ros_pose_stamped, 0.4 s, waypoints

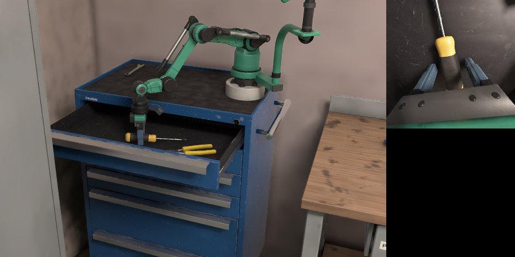R 414 46 867, 0 0 -100, 34 94 0, 53. Camera 782 1438 1543, -34 -85 -41, -93 37 1
pose: {position: {x: 0.4140, y: 0.0459, z: 0.8671}, orientation: {x: 0.172, y: 0.985, z: 0.001, w: 0.001}}
gripper: {position: 0.0535}

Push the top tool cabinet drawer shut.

pose: {position: {x: 0.4147, y: 0.0668, z: 0.9384}, orientation: {x: 0.103, y: 0.994, z: 0.016, w: 0.038}}
